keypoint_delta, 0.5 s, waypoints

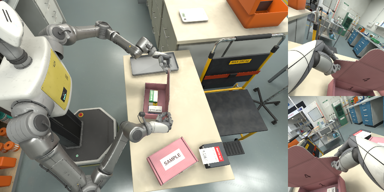R 132 800 325, 38 48 79, 90 0 -43, 0, tips 17 41 134, 20 55 135, 6 47 76, -11 44 69. L 154 802 622, 24 49 -84, -96 -1 -28, 0, tips 17 -44 134, 22 -57 136, 7 -47 73, -11 -43 66. Base. Camera 1728, 0 88 48, 100 0 0

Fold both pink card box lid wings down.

R427503570594500434584500410t502516494i501485494m500500495r500501495 L417503445608497554596497574t502486495i499517493m500500496r500499496 B500500500
